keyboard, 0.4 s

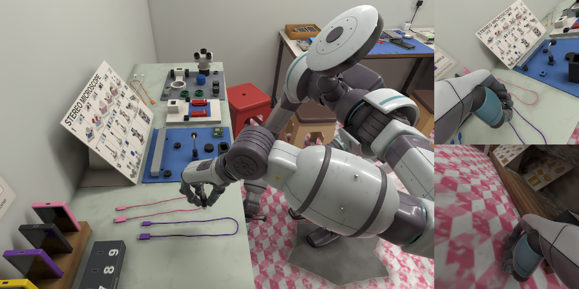R 135 1479 802, 0 100 0, -57 0 -82, 0, tips 24 46 133, 27 71 135, 9 55 83. L -37 564 435, 0 100 0, 94 0 -34, 6, tips 21 -43 152, 34 -68 154, 9 -71 154. Base. Camera 1478, 0 65 76, 100 1 0

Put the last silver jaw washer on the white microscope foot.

R> r5 L> x6
